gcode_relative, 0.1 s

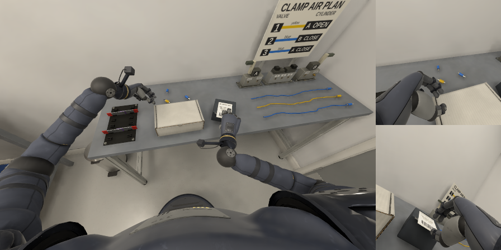R 480 -232 958, 72 -27 -64, 60 -24 77, 21, tips 15 29 124, 24 65 126, 6 65 126, -10 40 66, -21 39 59. L 601 106 1008, -3 -61 -79, -99 -8 10, 20, tips 15 -28 125, 24 -65 126, 7 -62 126, -10 -41 66, -21 -39 59. Camera 122 -9 1434, 58 -7 -81, -12 -99 0

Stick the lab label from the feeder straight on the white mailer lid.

T1 G91 G1 X0.0 Y0.0 Z0.0 A0.0 B0.0 C0.0 S20.3
T2 G91 G1 X-1.0 Y0.1 Z0.0 A-0.3 B0.0 C-0.4 S10.3
T2 M100 (thumb) 0.0 -1.6 0.0
T2 M100 (index) 0.0 2.5 0.0
T2 M100 (middle) 0.0 1.9 0.1
